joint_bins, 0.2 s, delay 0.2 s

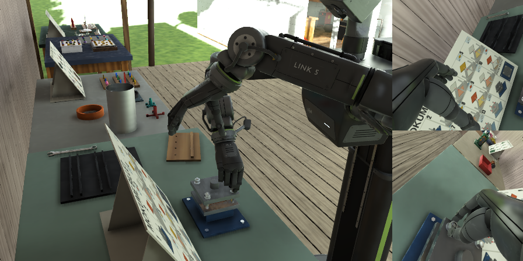R joints 92 3 -97 84 103 -48 -19, 433 182 102, 0 0 -100, -9 100 0, 3, tips 11 29 105, 14 50 106, 5 38 64, -8 35 56, -18 34 51. L joints 132 61 -110 99 101 -68 18, 539 272 312, 0 0 -100, -94 34 0, 81, tips 13 10 103, 18 -89 104, 3 -90 105, -11 -90 102, -24 -88 86. Torso joints 686. Base. Camera 641 927 619, -13 -90 -42, -99 15 0

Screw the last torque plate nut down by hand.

128 128 128 128 128 128 128 24 128 121 129 127 135 129 128 128 128 128 128 128 128 128 128 128 128 128 128 128 128 128 255 128 128 128 128 128 128 128 128 128 128 128 128 128 128 128 128 128 128 128
